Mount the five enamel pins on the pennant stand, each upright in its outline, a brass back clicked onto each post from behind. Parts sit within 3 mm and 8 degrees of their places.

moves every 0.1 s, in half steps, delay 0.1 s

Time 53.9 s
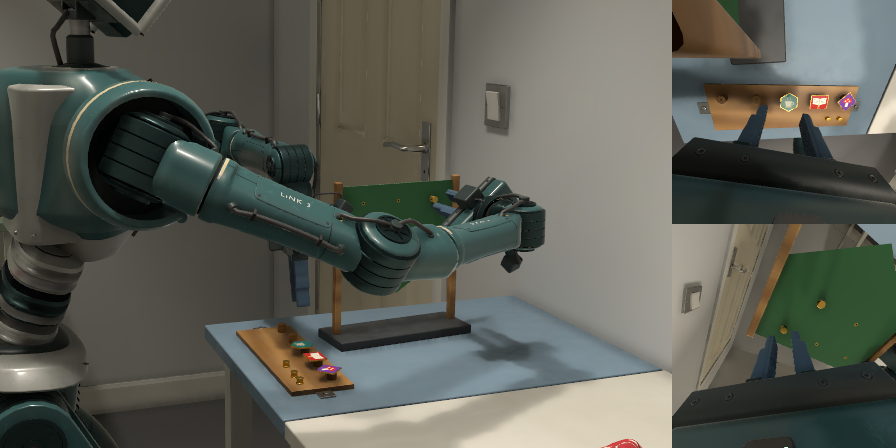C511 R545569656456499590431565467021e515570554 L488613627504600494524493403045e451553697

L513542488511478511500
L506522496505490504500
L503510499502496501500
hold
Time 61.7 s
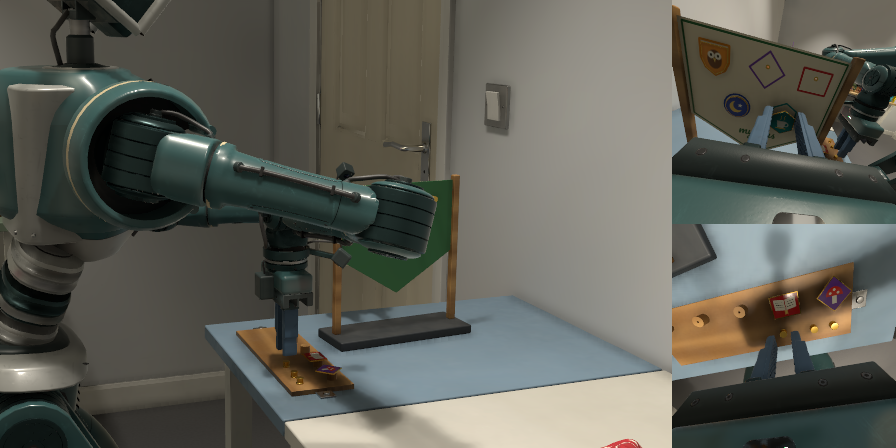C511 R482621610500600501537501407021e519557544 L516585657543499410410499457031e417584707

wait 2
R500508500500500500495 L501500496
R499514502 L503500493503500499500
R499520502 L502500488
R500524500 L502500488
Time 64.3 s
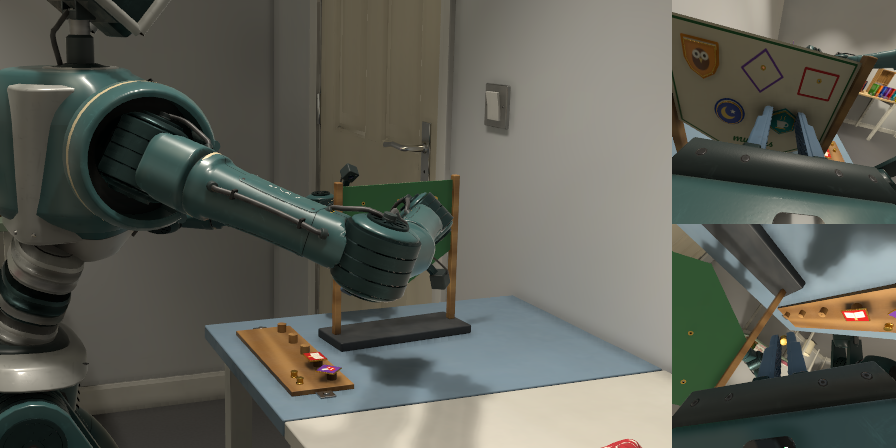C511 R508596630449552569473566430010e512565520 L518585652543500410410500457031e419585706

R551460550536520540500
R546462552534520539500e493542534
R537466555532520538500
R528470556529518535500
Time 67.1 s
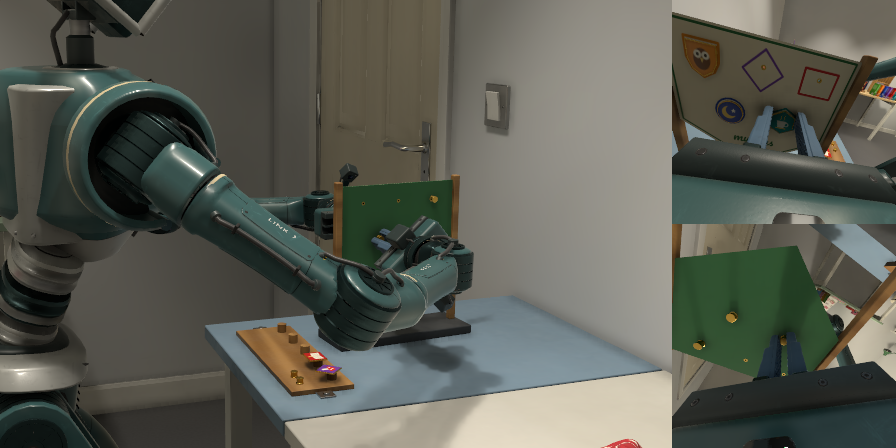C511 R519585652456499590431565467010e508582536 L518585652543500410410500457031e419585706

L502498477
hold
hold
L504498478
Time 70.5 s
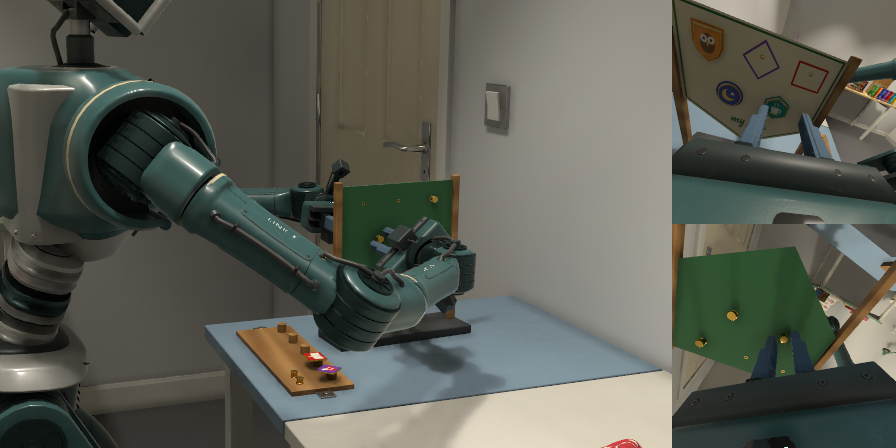C511 R520585649455499590431565467021e507582534 L508586659545513411413484454048e409578714

R513500471 L411508541516490551500
R509498482 L406510526519488550500
R505500491 L405512508520486548500
L414514477522486549500
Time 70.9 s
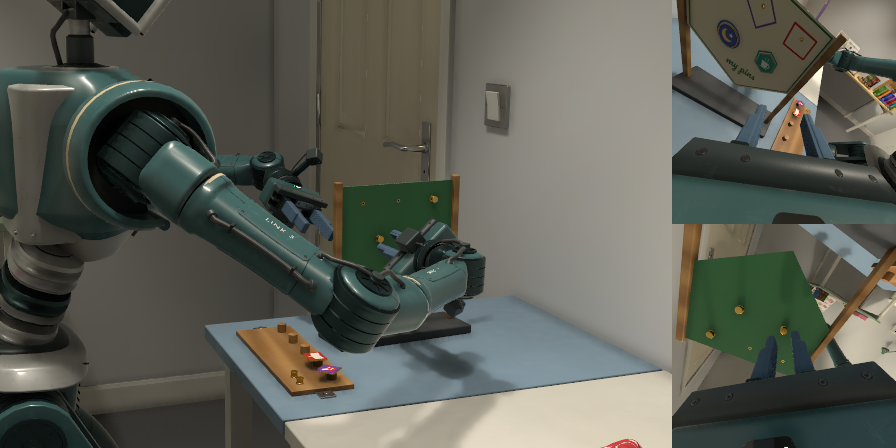C511 R522585645456499590431565467021e507581531 L488588665543542420429461442048e391562723

L432516448524486548500
L459518424528484545500
R500500500 L481520411528480543500e576478504
L499522403529476541500
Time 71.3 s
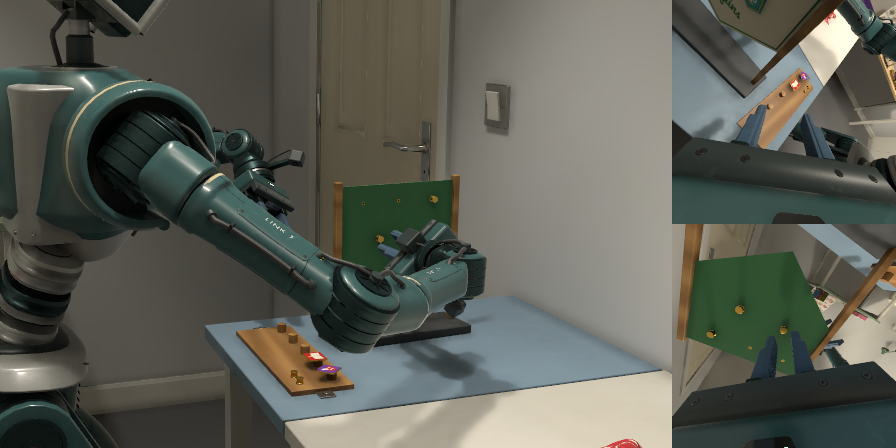C511 R522585645455499590431565467021e507581531 L477592650533570437452454425048e396555725

L512524402530474539500
L522528404530470538500
L527532409532466534500
L531536414531464531500
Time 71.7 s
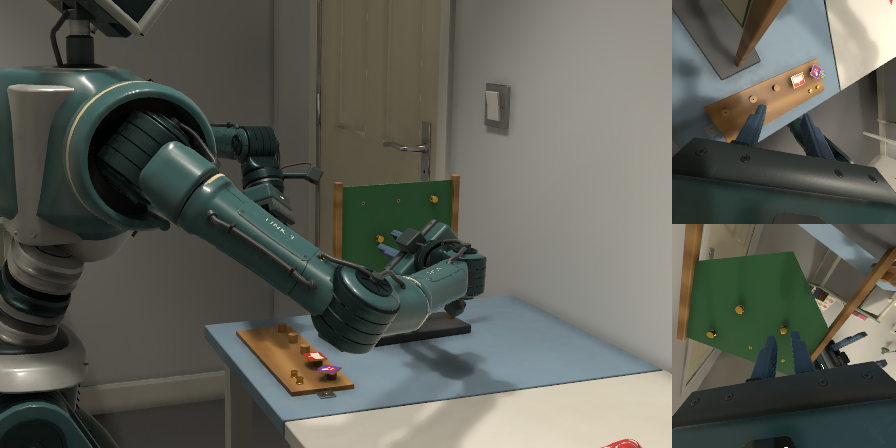C511 R522585645456499590431565467021e507581531 L481599630521590462482466408048e431553714

L536540418529462531500
L538550429528460528500
L538558440527460525500e587502386
L536560458524462522500
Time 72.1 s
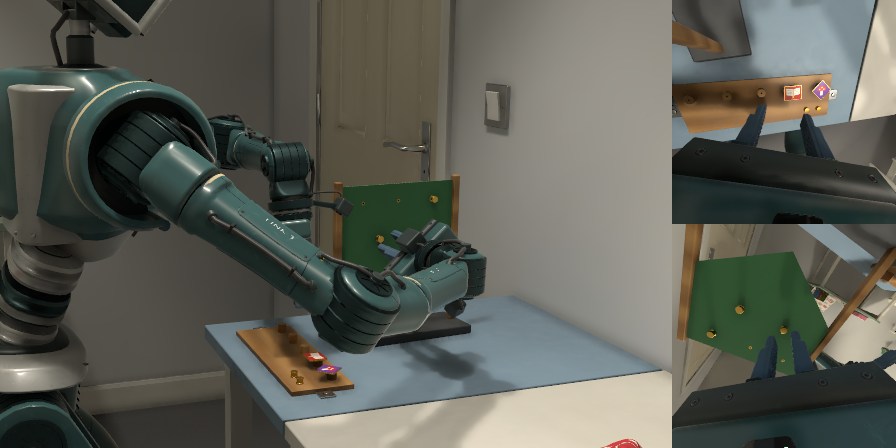C511 R522585645456499590431565467021e507581531 L489610614508599489516487402048e456553690

L529554475519466516500
L518540488511478511500
L508522497505488504500
L504508501
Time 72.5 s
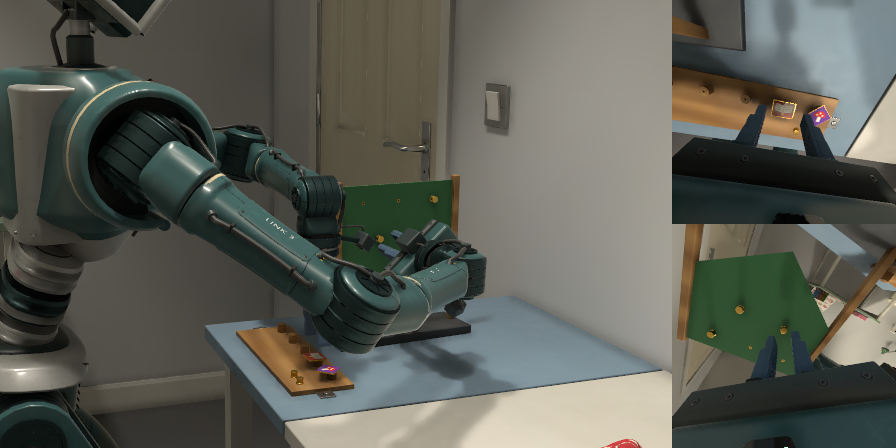C511 R522585645456499590431565467021e507581531 L494618611500600500534500406048e461556678

hold
hold
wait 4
L500508500
L500516500
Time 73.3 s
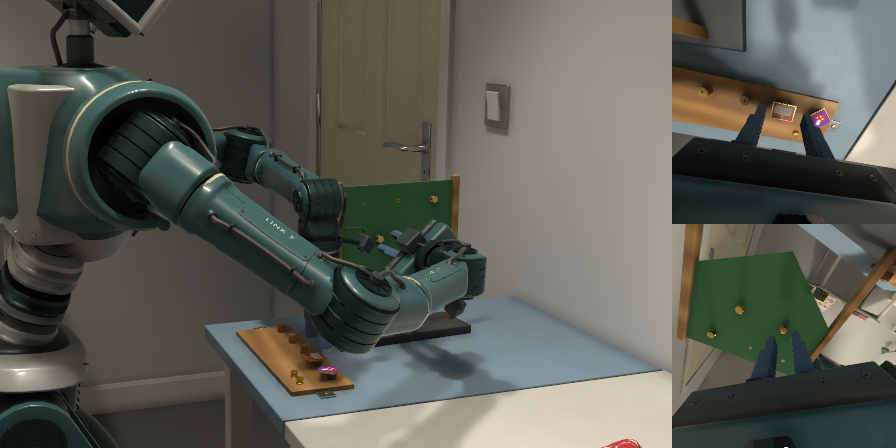C511 R522585645456499590431565467021e507581531 L494619611500600500535500406048e461556678

L500522500
L500524500
L500518500
L500510500
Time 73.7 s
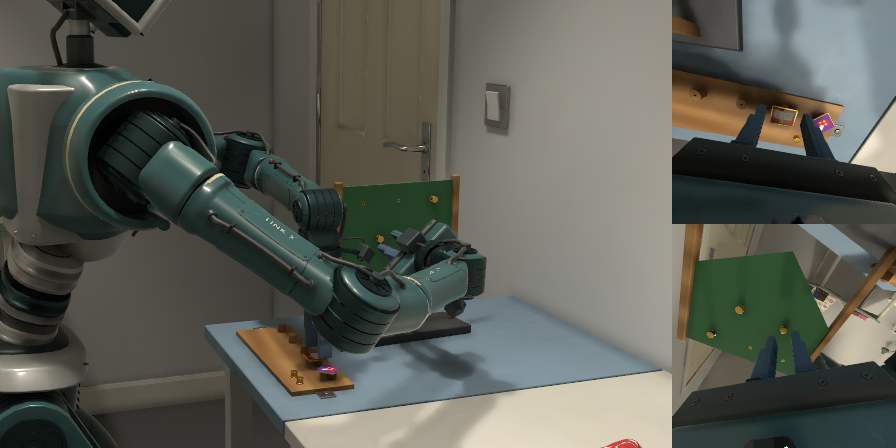C511 R522585645456499590431565467021e507581531 L494624611500600500535500406048e460559678

hold
L500502500500500500460
L500500500500500500460
L500500500500500500460
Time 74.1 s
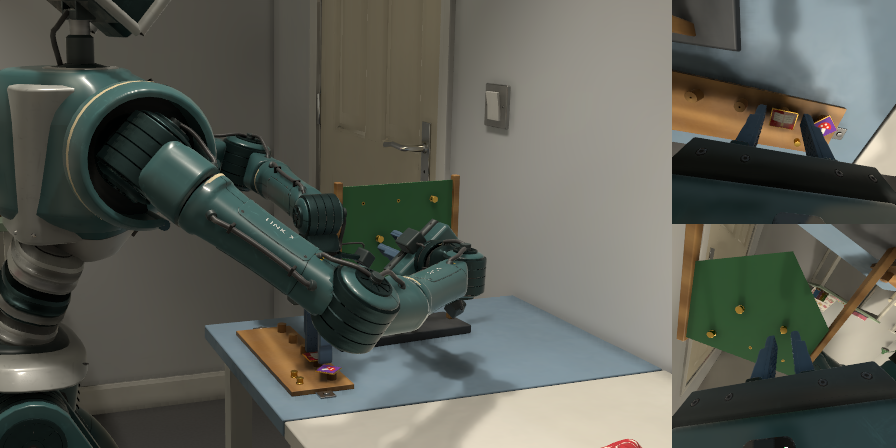C511 R522585645456499590431565467021e507581531 L494624611500600500535500406040e460559677

L500500500500500500464
hold
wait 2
L500494500
L500488500
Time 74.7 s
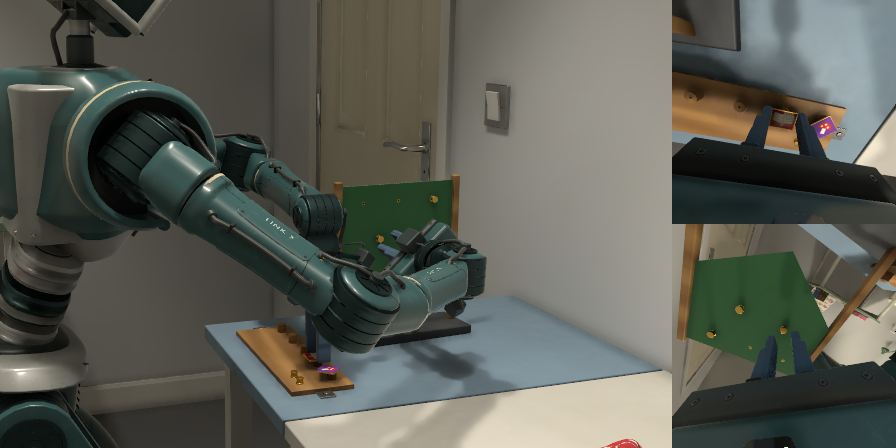C511 R522585645456499590431565467021e507581531 L494624611500600500535500406034e460559678

L500478500
L498470499
L495460502496506499500
L492452505491516495500
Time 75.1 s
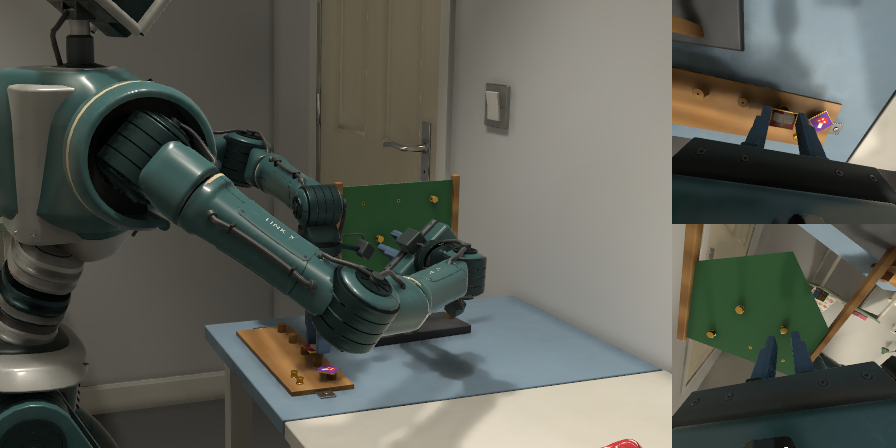C511 R522585645456499590431565467021e507581531 L494619611500600499534499406034e461556679

L485446516485526488500e478474556
R499500497498500499500 L480444529479534481500e461476577
R500504489494498493500 L477444543475540477500
R498508478490494487500 L475448553473540475500
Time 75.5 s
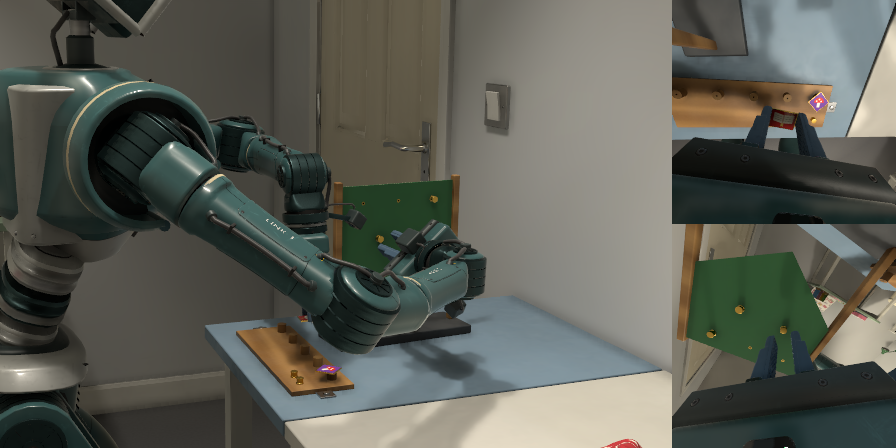C511 R522585644455500589432565466021e507580530 L490607615510598485512484402034e452552695

R488514459481488478500 L477452560472538472500
R479522443471484469500 L479454565470536471500
R469528436467482464500 L481456570469534469500
R460532437466480461500e510442457 L484458573468530466500
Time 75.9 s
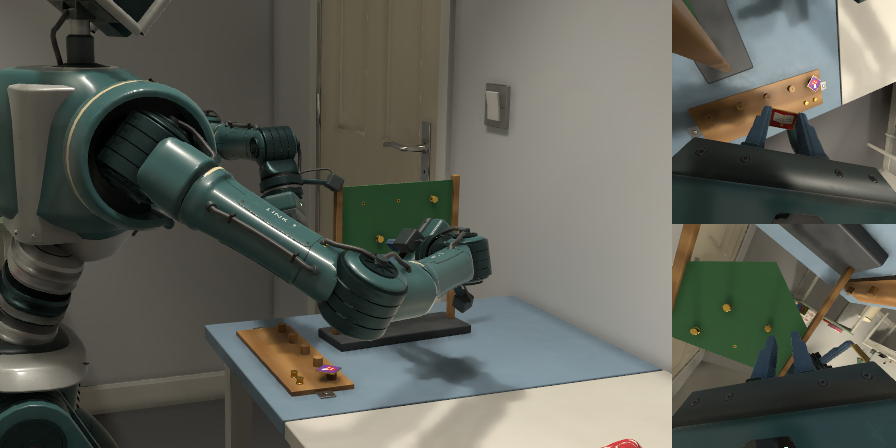C511 R519589634450524583449569449021e509571521 L485596629523588459479464409034e428554716

R454534441466478461500e508444462 L488458575467528464500
R452536443466478461500 L492458576468526460500
R449538444466478461500 L497458578472524457500
R447538447464480460500 L506458578472520455500
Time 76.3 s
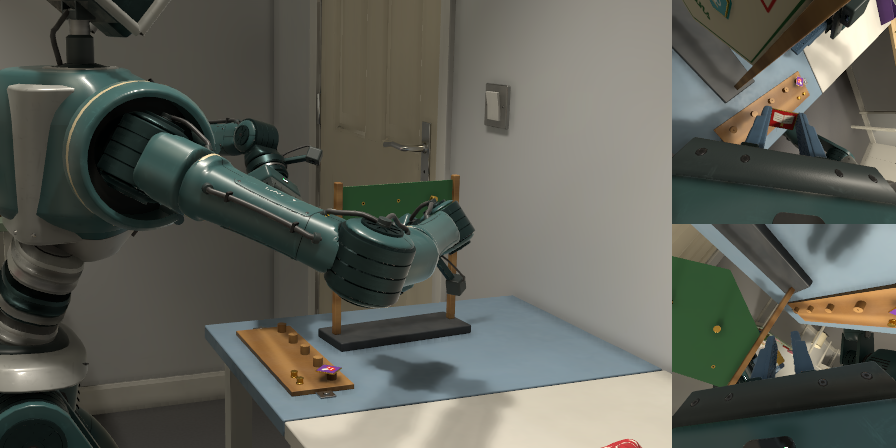C511 R508597622451559564479564426021e510561514 L483587645534567434450453427034e400557724

R449538450464480460500 L519458572473518453500
R450540451466480461500 L534458562476516452500
R452542453466480461500 L551462539478516451500
R453542456464478460500 L565468515479514449500e541552482
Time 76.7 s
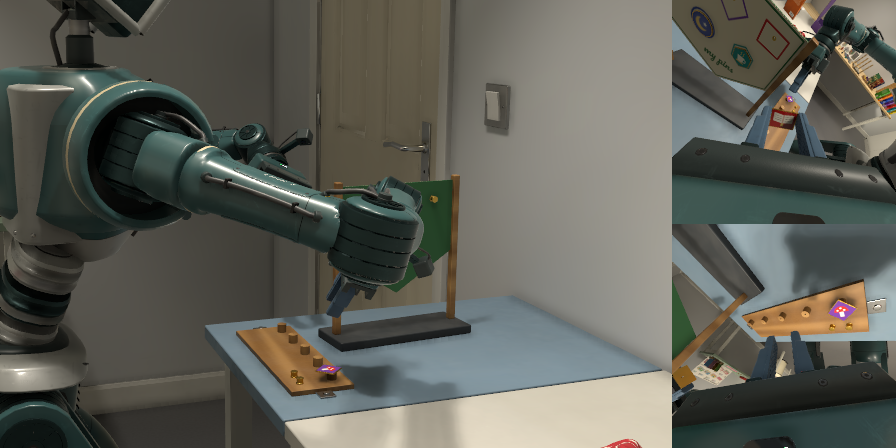C511 R497606610466586538508543410021e512556514 L489577660543538418426463444034e394564723

R456546457464478460500 L572476491482512448500
R461548461465480463500 L570482474486510447500
R471544469472484468500 L558488467490506453500
R480536479478488474500e514508553 L544492470493504463500
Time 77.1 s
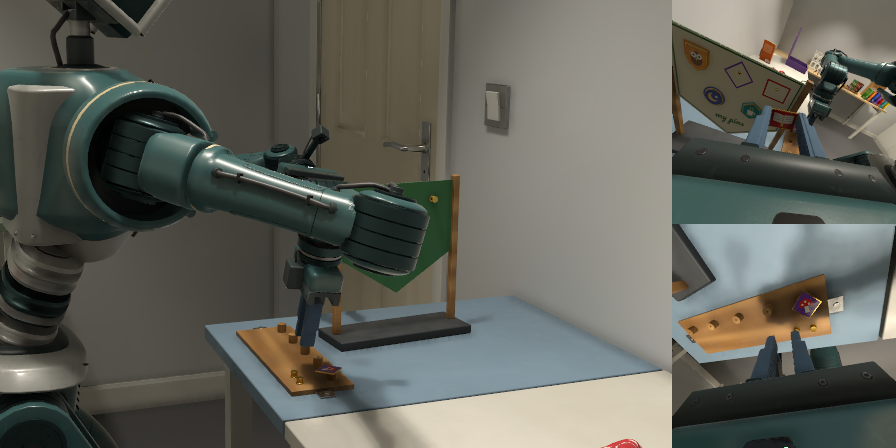C511 R488616601489599510531513406021e516557525 L504572657544509411411488455034e407577716

R489524489487492484500 L527494480496502477500
R497512497492496493500 L513498490497502490500
R499504497 L504500495
L501500498500500500500
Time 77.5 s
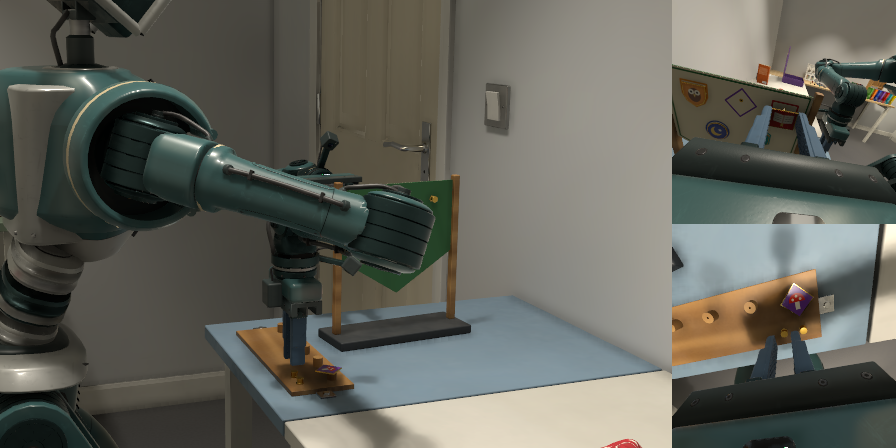C511 R486621599500600500536500407021e517558531 L509571654543499410410499457034e411581712

hold
hold
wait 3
R500508500500500500495 L501500496
R500516500 L503502493
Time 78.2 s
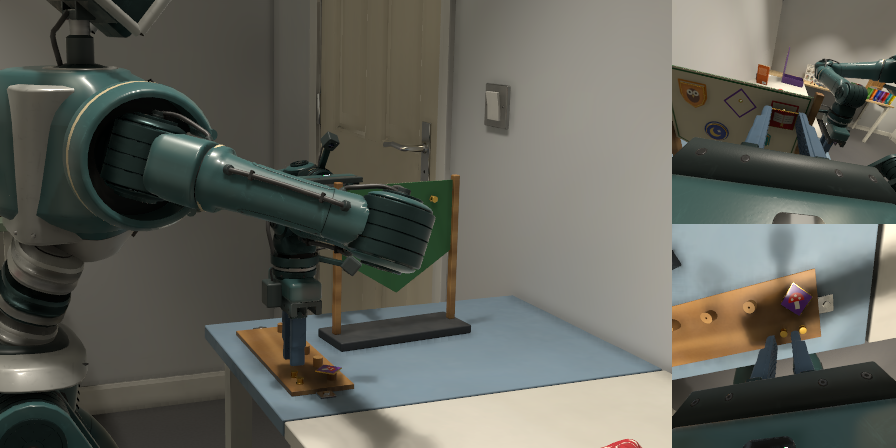C511 R486621599500600500536500407021e517558531 L509571654543500410410499457034e411581712

R500522500 L504502489
R500522500 L504502489
R500518500 L504500489
R500510500501500498484 L504500489
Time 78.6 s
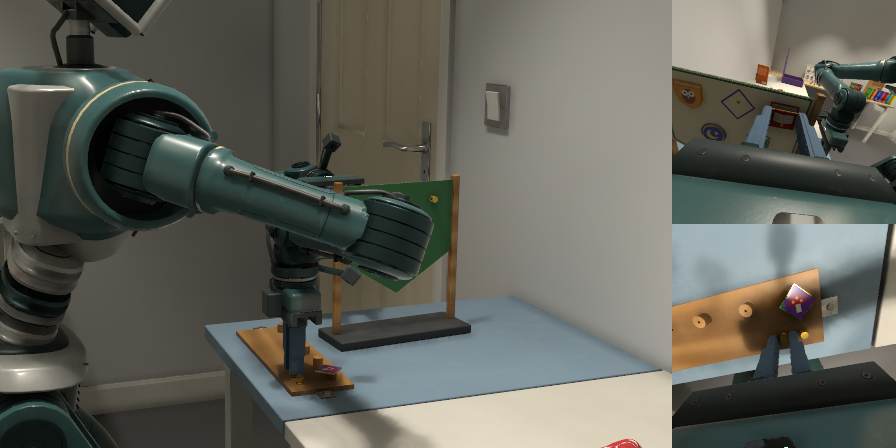C511 R486626599499600500536500407016e516561531 L510571651543500410410499457034e412581711

R500504500 L504500489
L506500490
L505500493
L501500496
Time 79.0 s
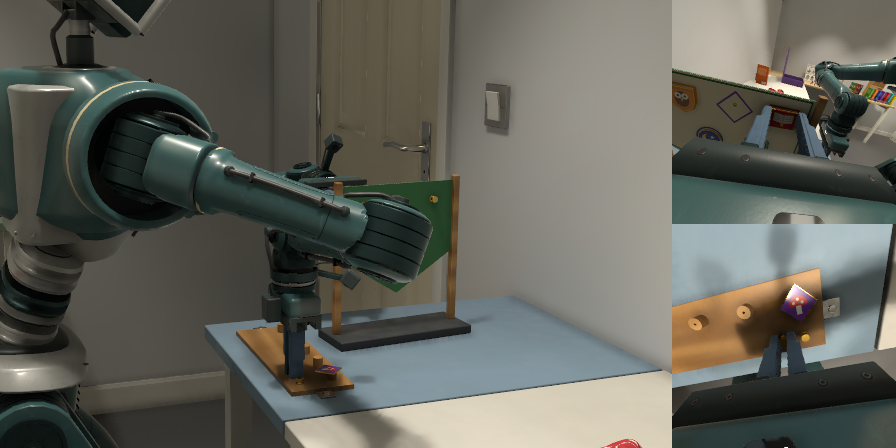C511 R486626599500600500536500407010e516561531 L511571649543500410410499457034e414582710

R499494502501500503500
R500484504504502506500
R507466509512506513500
R513450516519512522500
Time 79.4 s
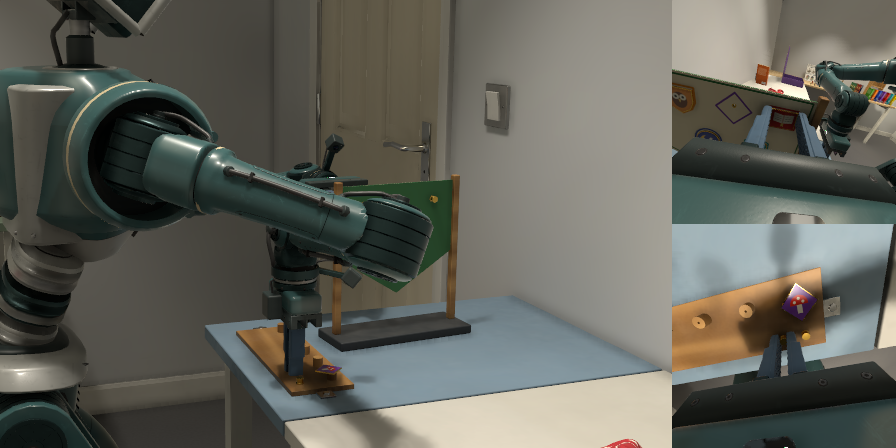C511 R486624600497600503535504406010e516559528 L511571649543500410410499457034e414582710

R520440527526516532500
R527436534532518538500
R534434539536520540500
R537434542536520540500
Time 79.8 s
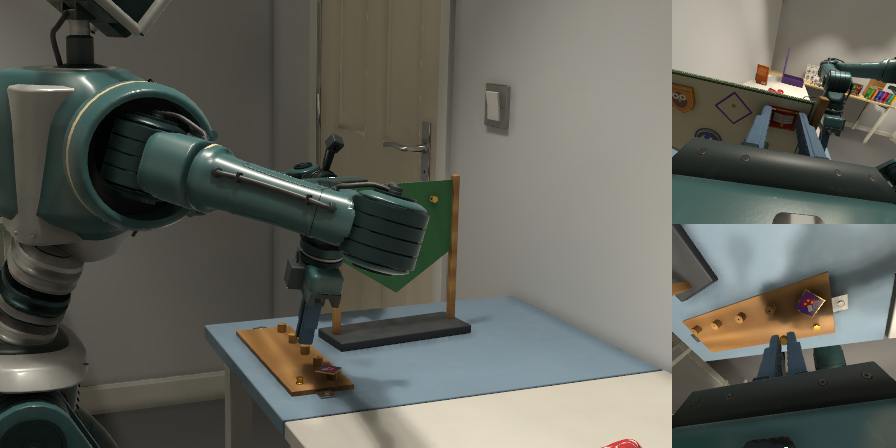C511 R491610606474593526519531407010e513555516 L511571649543500410410499457034e414582710

R538436547536520540500
R539438549534520539500
R541438550534520539500
R541438550536520540500
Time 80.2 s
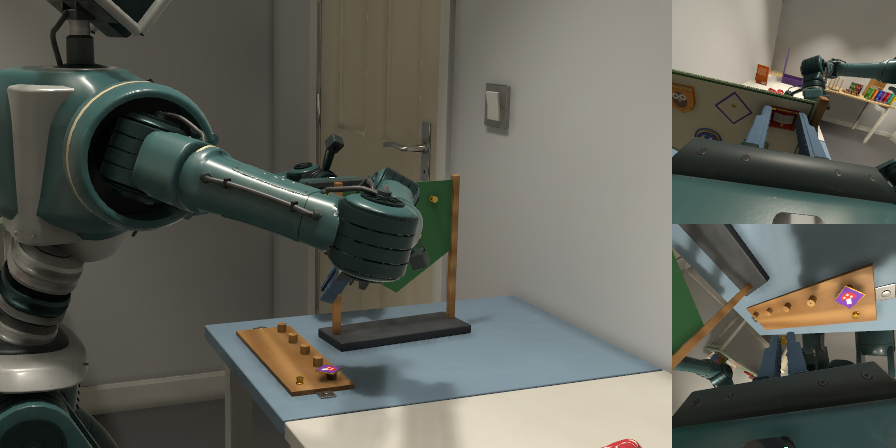C511 R500596617455572553492556418010e511557513 L511571649543500410410499457034e414582710

R542438553536522540500
R540438556533520541500
R537440559534520539500
R534444562536520540500
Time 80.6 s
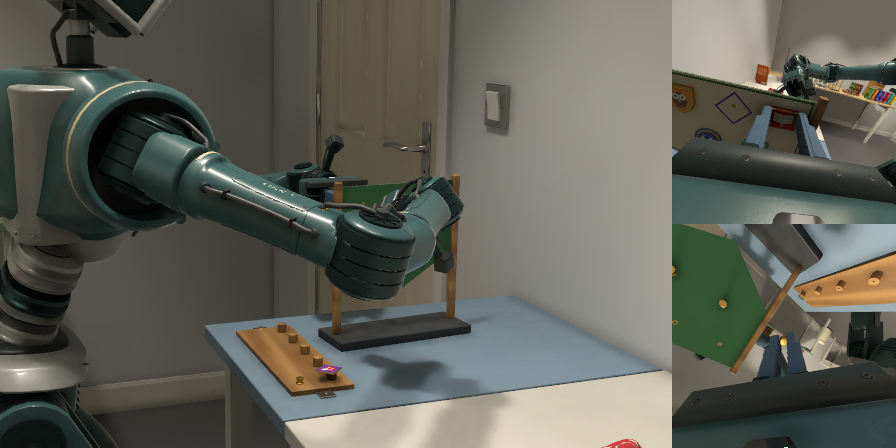C511 R509581628448539576461568438010e510564517 L511571649543500410410499457034e414582710

R527450562534520539500e498542533
R517458560530518533500
R507472548523514524500
R501484530515510517500
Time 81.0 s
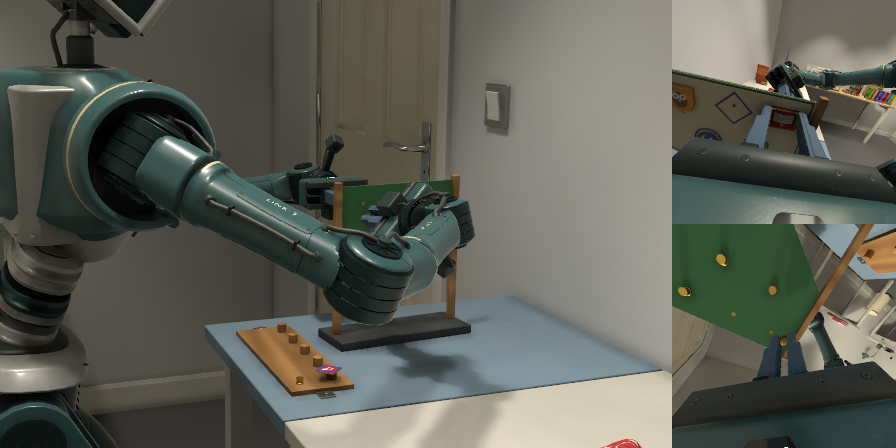C511 R514571641453506588436567462010e510573524 L511571649543500410410499457034e414582710

R501492515
hold
R500500500500500500500
hold
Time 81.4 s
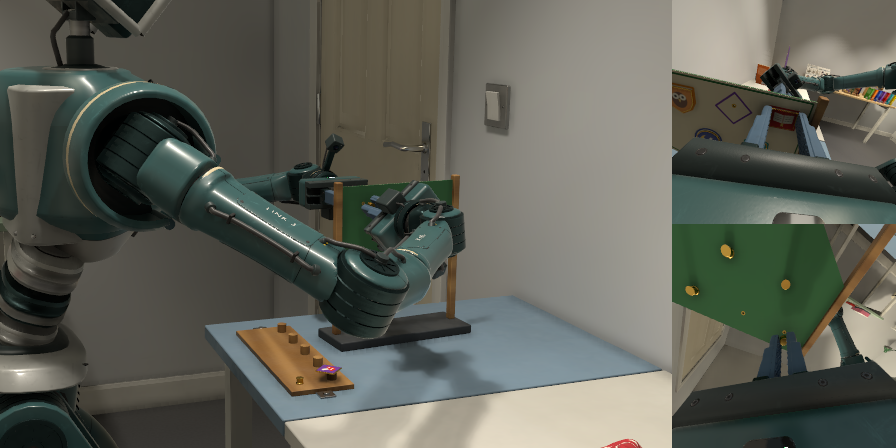C511 R514570644456499590431565467010e509575525 L511571649543500410410499457034e414582710

hold
hold
hold
hold
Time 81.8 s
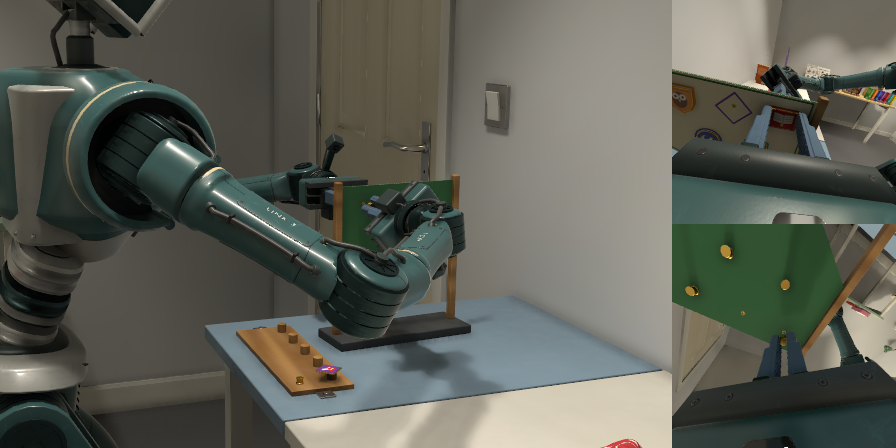C511 R514570644456499590431565467010e509575525 L511571649543500410410499457034e414582710

R499500502
R495500507
R493500512
R492500516
R492500516
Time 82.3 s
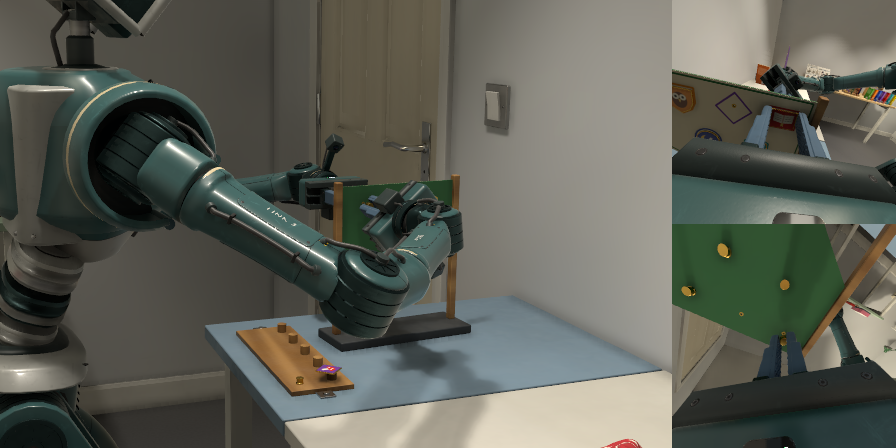C511 R513570646456499590431565467010e509575527 L511571649543500410410499457034e414582710

R492500514
R493500512
hold
R499502504
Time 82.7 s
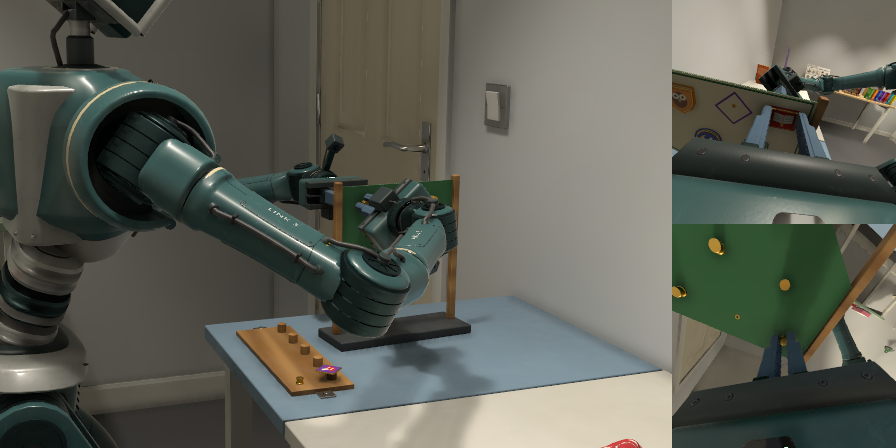C511 R512570649456499590431565467010e510576529 L511571649543500410410499457034e414582710

hold
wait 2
R497500503 L502500494
R494500504 L501500492
R491500507500498500500 L502500488
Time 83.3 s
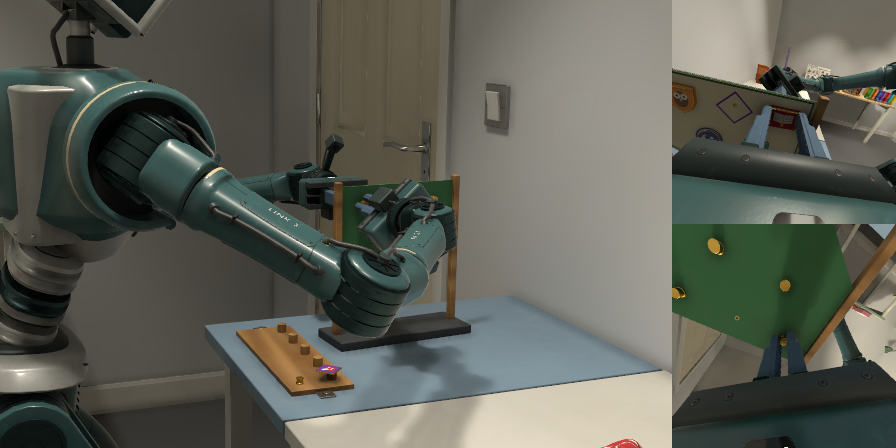C511 R512570649456499590431565467010e510576529 L511571649543500410410499457034e414582710

R489500511 L502500484500502500500
R487500512 L504498480
R486500514 L504498480e509494499
hold
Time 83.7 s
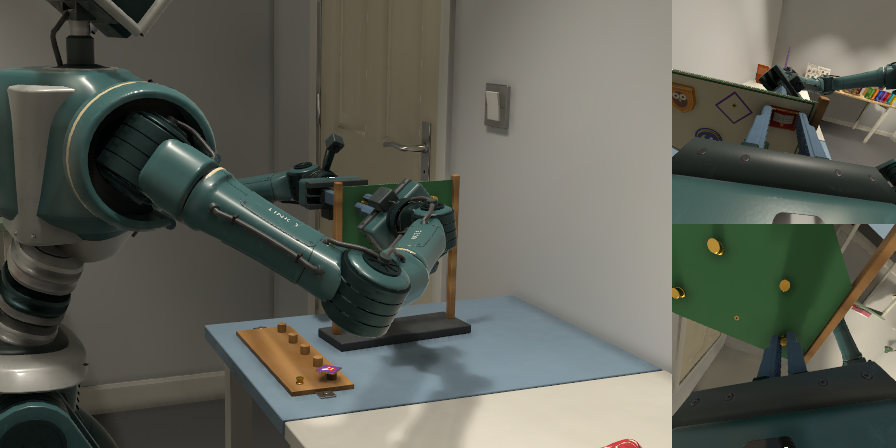C511 R512570649456499590431565467010e510576529 L511571649543500410410499457034e414581711

R486500514 L504500480
hold
hold
hold
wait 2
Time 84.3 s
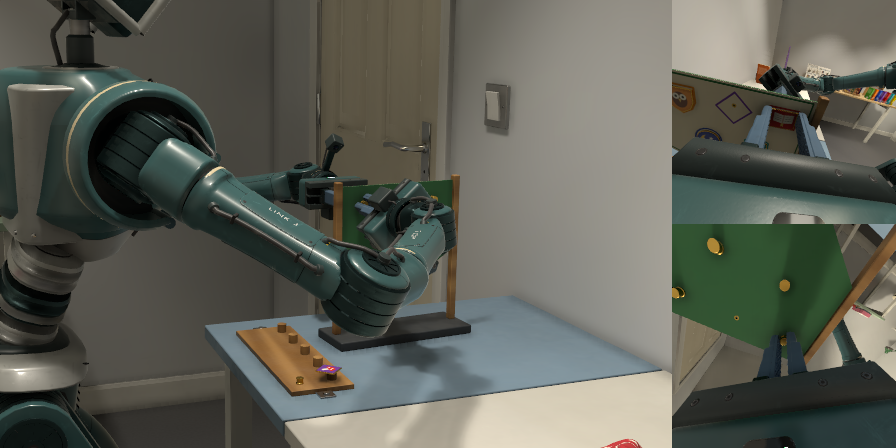C511 R512570649456499590431565467010e510576529 L511572649543500410410499457034e414581711

hold
hold
hold
hold
R489500511 L502498484
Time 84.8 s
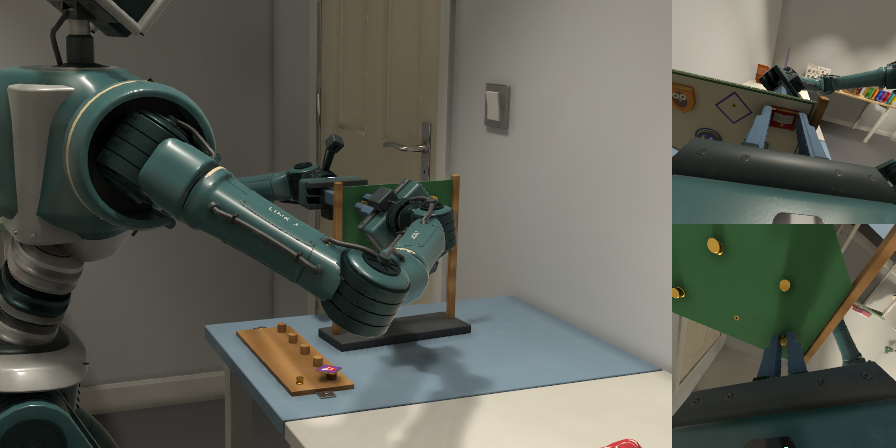C511 R512570649456499590431565467010e510576529 L511572649543500410410499457034e414581711

R493500506 L502498490
R496500505 L502500494500500500500
R499500502500500500511 L501500498500500500512
hold
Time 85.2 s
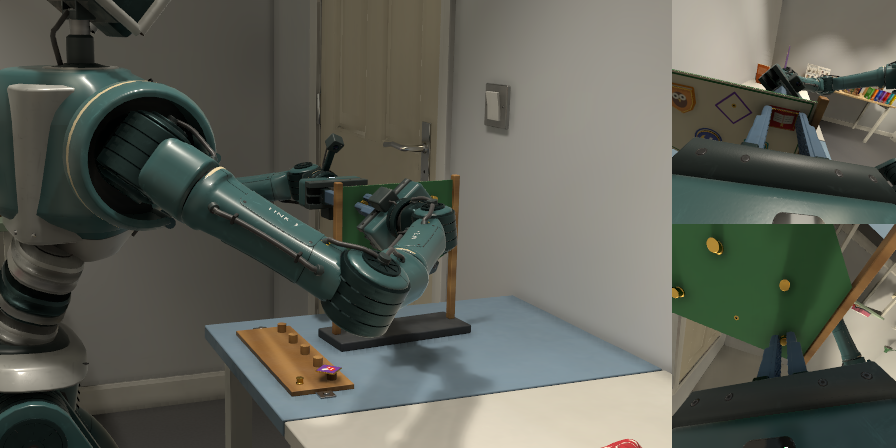C511 R511570649455499590431565467013e510576529 L511571649543500410410499457037e414581711

hold
hold
hold
hold
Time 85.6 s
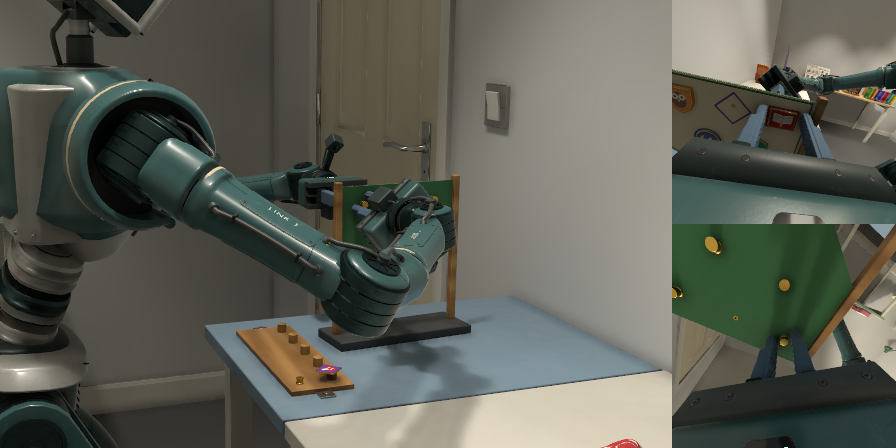C511 R511570649456499590431565467021e510576529 L511571649543500410410499457046e414581711

L499500502502500501500
R501500496 L487502512504500506500
R505500493 L469504524506502513500
R511500487 L440506539512504524500
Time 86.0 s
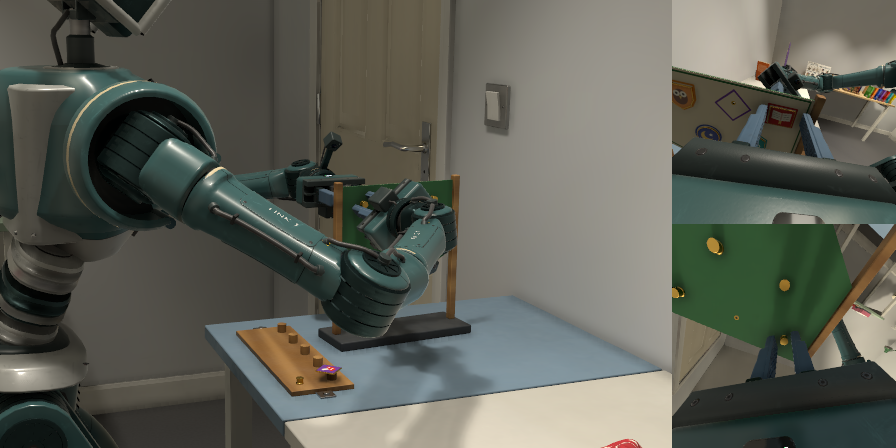C511 R512570649456499590431565467021e510576528 L507572651542505410410496457046e411579713

R522500481 L415510547519506535496
R535500475 L398514542525506540500e422426547
R546500475 L391520526529504541500
R550500476 L400526491531504542500
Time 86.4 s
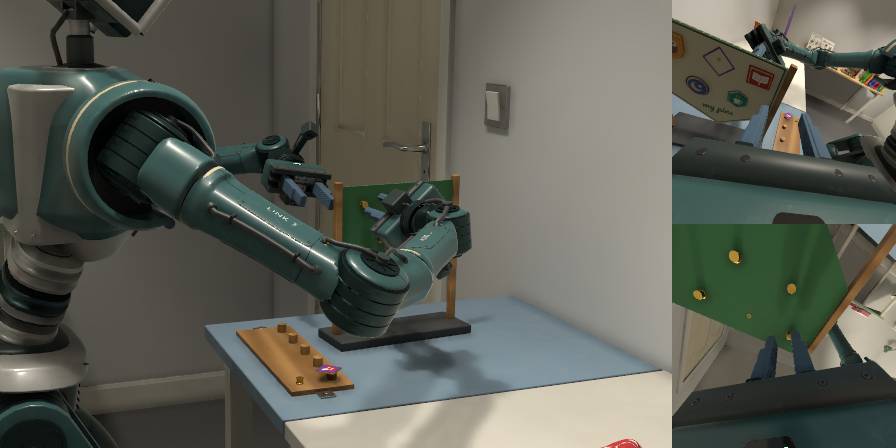C511 R519570644456499590431565467021e509575527 L487575660535532412412478458042e394564723

R546500481 L419532456533504541500
R533500487 L451538423536502535500
R517500494 L479540404535500531500
L503540394536498529500
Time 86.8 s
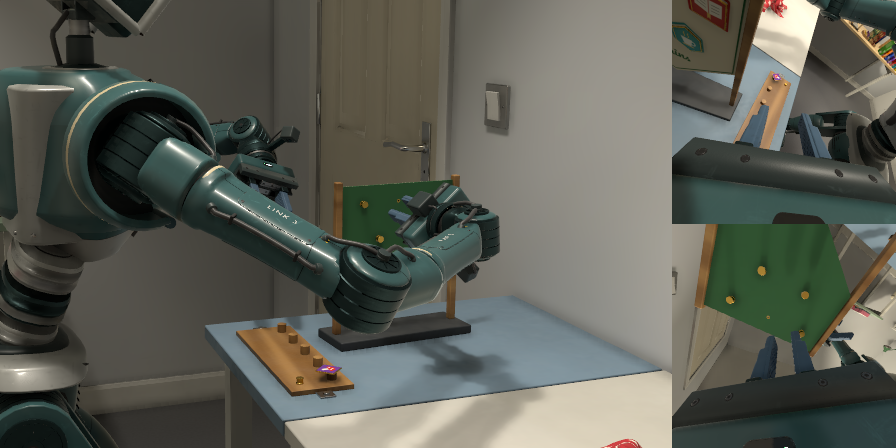C511 R526570641456499590431565467021e510574528 L474583645521561424419467451042e399559724

L518540393539494528500e646486471
L528540395539492526500
L535542398540488524500
L540546402540484520500
